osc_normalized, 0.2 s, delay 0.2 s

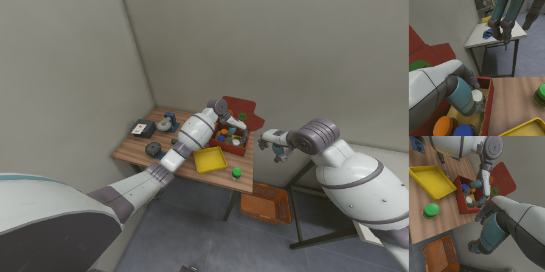R 606 -108 178, 15 -20 -97, 71 70 -3, 62, tips 22 17 153, 30 99 155, 6 100 154. L 711 53 77, -20 -13 -97, -55 84 0, 41, tips 21 -27 153, 30 -86 154, 6 -90 154. Base. Head 22 46. Camera 138 30 681, 65 26 -72, 37 -93 0

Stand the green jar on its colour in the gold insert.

[-0.132, 0.223, -0.122, -0.014, 0.016, -0.185, -0.04, 0.000, 0.000, 0.000, 0.000, 0.000, 0.000, 0.000, 0.000, 0.000, -0.021, 0.244, 0.127, 0.075, -0.111, -0.021, 0.07, 0.000, 0.000, 0.000, 0.000, -0.008, 0.001, 0.000, 0.000, 0.000, 0.000, 0.000, 0.000, 0.000, 0.000]
